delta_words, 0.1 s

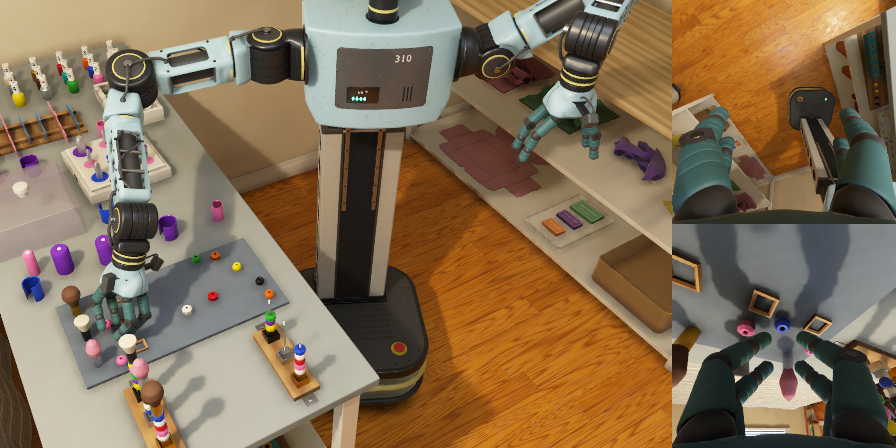R -377 1024 810, -22 91 -36, 85 0 -53, 25, tips 18 -20 131, 19 21 132, -19 20 131, -19 -20 131. L 426 715 995, 0 100 0, -99 0 -10, 112, tips 19 66 131, 19 -66 131, -19 -66 131, -19 66 131. Base. Camera 1076, 2 68 74, 100 -4 0

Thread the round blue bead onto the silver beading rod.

R left 3 near 1 tipaway 0 open 1t500500500i500500500m500500500r500500500 L right 0 B500500500
